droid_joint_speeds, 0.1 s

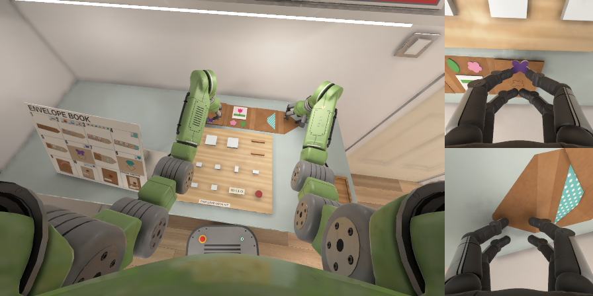R joints 19 23 20 66 156 108 57, 656 -351 26, 38 6 -92, 29 94 18, 32, tips 18 -24 146, 18 24 147, -18 24 147, -18 -24 146. L joints -16 20 29 65 136 120 56, 642 51 65, 30 -4 -95, 13 99 0, 19, tips 18 17 146, 18 -18 147, -18 -8 144, -18 8 143. Torso joints 682. Base. Head 0 60. Camera 101 -1 691, 50 0 -87, 0 -100 0

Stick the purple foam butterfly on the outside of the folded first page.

[0.00, -0.01, 0.01, 0.01, 0.00, 0.01, 0.00, 0.74, 0.000, 0.000, 0.000, 0.000, 0.000, 0.000, 0.000, 0.000, 0.000, 0.000, 0.000, 0.000, 0.03, 0.98, -0.63, -0.86, 0.45, -0.78, 0.27, 0.97, 0.000, 0.000, 0.000, 0.000, 0.000, 0.000, 0.000, 0.000, 0.000, 0.000, 0.000, 0.000, 0.000, 0.000, 0.000, 0.00, 0.00, 0.00]
